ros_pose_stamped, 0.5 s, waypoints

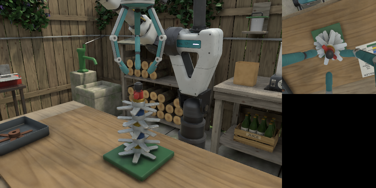R 498 122 280, 0 0 -100, 68 73 0, 55, tips 0 -35 200, 29 17 200, -29 17 200. Base. Camera 873 512 376, -67 -68 -29, -71 70 -1
pose: {position: {x: 0.4982, y: 0.1218, z: 0.2799}, orientation: {x: -0.365, y: -0.931, z: 0.001, w: 0.000}}
gripper: {position: 0.0555}
thumb: {thumb_x: 0.0000, thumb_y: -0.0352, thumb_z: 0.1998}
index: {index_x: 0.0290, index_y: 0.0169, index_z: 0.1998}
middle: {middle_x: -0.0292, middle_y: 0.0170, middle_z: 0.2000}
base: {forward: 0.0000, left: 0.0000, turn_left: 0.000}

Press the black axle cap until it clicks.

pose: {position: {x: 0.4325, y: 0.0745, z: 0.3146}, orientation: {x: -0.364, y: -0.931, z: 0.002, w: 0.000}}
gripper: {position: 0.0600}
thumb: {thumb_x: 0.0000, thumb_y: -0.0376, thumb_z: 0.1994}
index: {index_x: 0.0312, index_y: 0.0180, index_z: 0.1997}
middle: {middle_x: -0.0315, middle_y: 0.0182, middle_z: 0.2001}
